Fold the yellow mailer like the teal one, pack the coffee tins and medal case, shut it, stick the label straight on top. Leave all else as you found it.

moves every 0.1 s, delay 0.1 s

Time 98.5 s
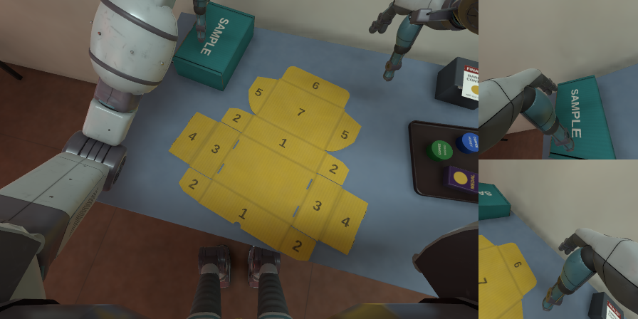C572 R587611358500600500500500600119t521486652i530630654m506630655e662575244 L475618393500600500500500400119t521514652i530370654m506370654e416626291 E500572

hold
R500495501e502490501 L500495500e504498499
R500485501501500500500e505473501 L500484501501500500500e510491498
R500475501502500500500e505461500 L500473502e513482496
R501471500e503461499 L500469501501500500500e513476495
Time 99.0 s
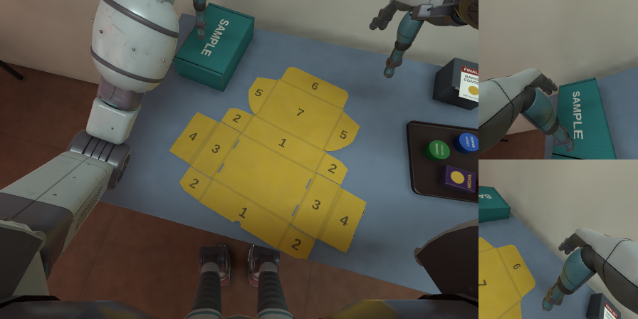C572 R587609360500600502500498600119t521486652i530630654m506630655e663573246 L475616395500600501500501400119t521514652i530370654m506370654e418628292 E500572

R500471500e501465499 L500470500501500500500e512475494
R500477499e500471498 L500478500e511476492
R501483500e498475497 L500485499e510478489
R500493499499500500500e497480496 L500495498499500500500e510481485
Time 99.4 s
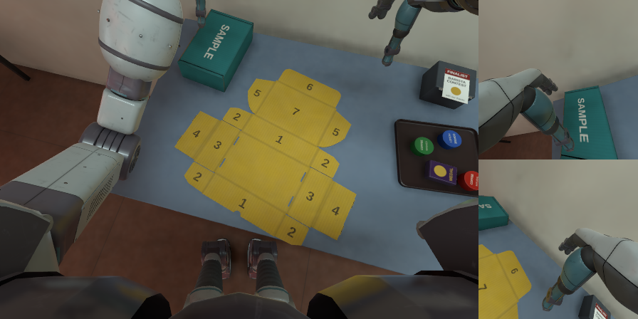C572 R588609368500600502500498600119t521486652i530630654m506630655e664569254 L475616404500600502500502400119t521514652i530370654m506370654e424629298 E500572

R500503498498500500500e497488497 L500506498498500500500e509491486
R500507498 L500509498e506500492
hold
hold
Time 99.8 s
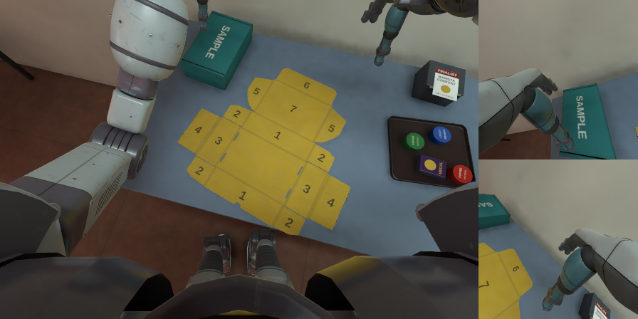C572 R587616373500600500500500600119t521486652i530630654m506630655e663569258 L475624408500600499500499400119t521514652i530370654m506370654e427630298 E500572

hold
hold
L500500500 B496503496
B488508489
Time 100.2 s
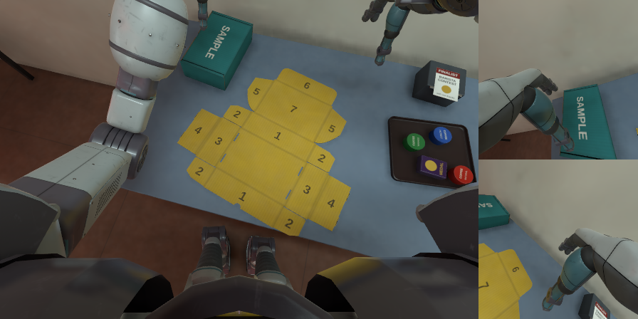C572 R587615373499600500500500600119t521486652i530630654m506630655e663569258 L475622408500600500500500400119t521514652i530370654m506370654e427630298 E500572

B479513480
B471519471
B464525464
B458529458
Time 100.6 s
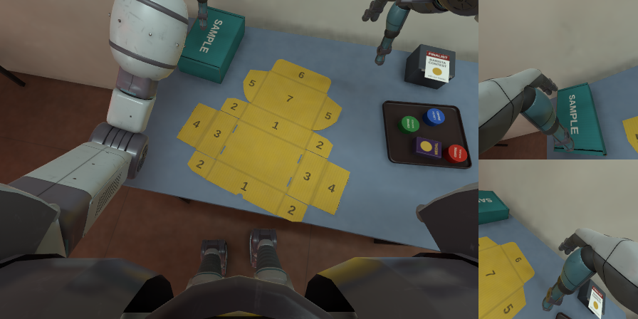C572 R587615372499600500500500600119t521486652i530630654m506630655e663569262 L475623408500600499500499400119t521514652i530370654m506370654e427630299 E500572

L498499499500500500500 B453533452
B449536448
B447538446
B446538445
